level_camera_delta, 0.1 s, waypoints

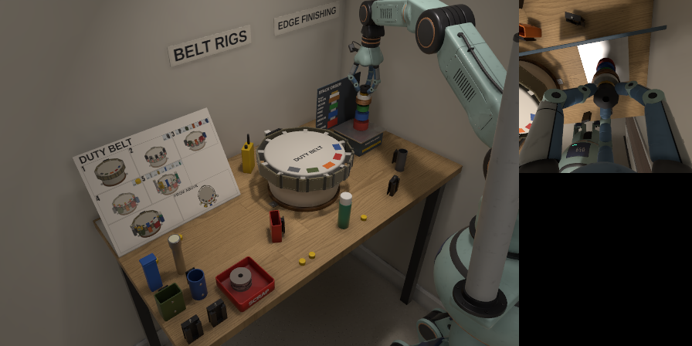R 342 596 1299, 0 100 0, 100 0 -2, 31, tips 0 -23 146, 21 12 146, -20 12 146. Camera 832, -3 59 81, 100 4 0

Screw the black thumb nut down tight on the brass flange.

R500500501500599500486t500512495i484491493m516491492
